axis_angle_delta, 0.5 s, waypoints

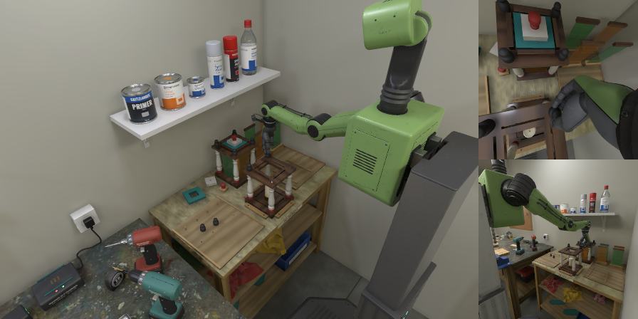R 638 -165 240, -46 33 -82, 67 -48 -57, 21, tips 14 28 124, 24 61 125, 6 66 126, -11 43 56. Base. Camera -216 697 1067, 64 -51 -58, -65 -76 -5

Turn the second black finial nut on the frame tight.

position: -0.7 -0.2 -0.1; rotation: 0.01 0.01 -1.00 66.2; gripper: 0.6; thumb: 0.5 2.2 -0.7; index: -0.2 -0.7 -0.3; middle: -0.1 -1.4 -0.6; ring: 0.0 0.0 0.0
base: 0.0 0.0 0.0
